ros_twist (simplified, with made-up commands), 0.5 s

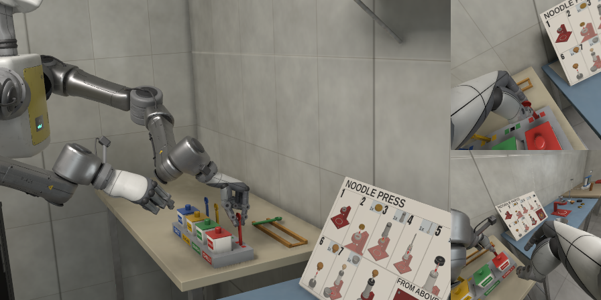R 474 -352 202, 46 55 -69, 76 -65 0, 24, tips 14 23 134, 16 79 135, 6 47 80, -11 43 71. L 675 -235 100, 9 -16 -98, -93 -36 -3, 0, tips 17 -41 134, 18 -58 136, 7 -48 68, -11 -46 60. Base. Camera 543 -1687 612, 7 98 -21, 99 -8 -6

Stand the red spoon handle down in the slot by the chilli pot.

right_twist: {linear: {x: 0.000, y: 0.000, z: 0.000}, angular: {x: 0.00, y: 0.00, z: 0.00}}
right_gripper: {position: 0.024}
right_thumb: {thumb_x: 0.000, thumb_y: 0.000, thumb_z: 0.000}
right_index: {index_x: 0.000, index_y: 0.000, index_z: 0.000}
right_middle: {middle_x: 0.000, middle_y: 0.000, middle_z: 0.000}
right_ring: {ring_x: 0.000, ring_y: 0.000, ring_z: 0.000}
left_twist: {linear: {x: 0.004, y: 0.001, z: -0.024}, angular: {x: 0.03, y: -0.10, z: -0.01}}
left_gripper: {position: 0.000}
left_thumb: {thumb_x: 0.000, thumb_y: 0.000, thumb_z: 0.000}
left_index: {index_x: 0.000, index_y: 0.000, index_z: 0.000}
left_middle: {middle_x: 0.000, middle_y: 0.000, middle_z: 0.000}
left_ring: {ring_x: 0.000, ring_y: 0.000, ring_z: 0.000}
cmd_vel: {linear: {x: 0.000, y: 0.000}, angular: {z: 0.000}}
